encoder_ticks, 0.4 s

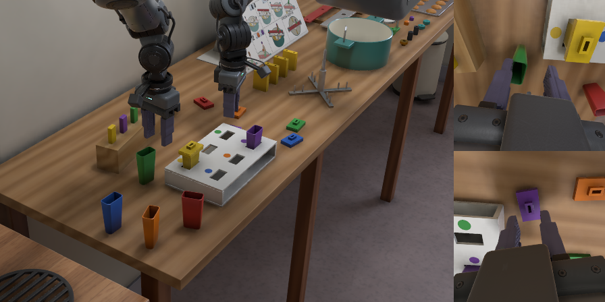R joints 56 26 -99 90 -64 -29 136, 372 -112 69, -1 0 -100, 22 -98 -1, 30. L joints 79 31 -121 98 -55 -14 55, 408 178 123, 0 0 -100, -99 16 0, 44. Torso joints 744. Base. Camera -379 1350 969, 39 -75 -53, -88 -48 4
2689,2348,923,3068,1315,1716,3597,30,2946,2405,677,3160,1423,1892,2679,44,744,0,0,2048

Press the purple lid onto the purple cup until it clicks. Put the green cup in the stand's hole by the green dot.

2690,2348,923,3067,1314,1716,3597,30,2954,2424,667,3124,1439,1920,2622,44,744,0,0,2048
